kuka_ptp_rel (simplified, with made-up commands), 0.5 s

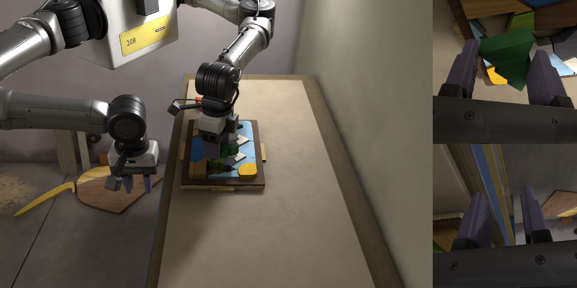R joints 96 74 -107 119 -95 79 -80, 421 -380 83, 0 0 -100, -81 -59 0, 32. L joints 88 -13 -94 66 90 -86 -86, 493 -189 104, -1 0 -100, -27 96 0, 52. Torso joints 420. Base. Camera 915 -758 653, -47 64 -61, 80 60 0

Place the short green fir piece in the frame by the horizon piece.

R: PTP_REL {A1 0.36, A2 0.09, A3 -0.31, A4 0.14, A5 0.07, A6 0.00, A7 0.02}
L: PTP_REL {A1 -1.83, A2 -2.98, A3 -0.54, A4 -5.18, A5 -0.80, A6 0.63, A7 -7.22}
L: GRIP(46.1)
